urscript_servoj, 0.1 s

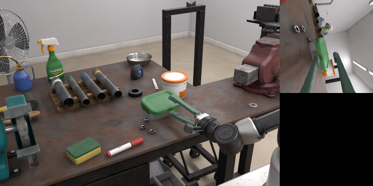R joints 70 99 51 122 -50 -60 32, 618 -74 68, 99 14 1, -1 -1 100, 50. Torso joints 312. Camera -186 434 593, 81 -38 -44, -44 -90 -4
servoj([1.2166, 1.7298, 0.8871, 2.1376, -0.8659, -1.0496, 0.5522])
rq_move(123)
set_torso([0.312])

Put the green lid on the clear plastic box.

servoj([1.2108, 1.7015, 0.9105, 2.1546, -0.8241, -1.0464, 0.5450])
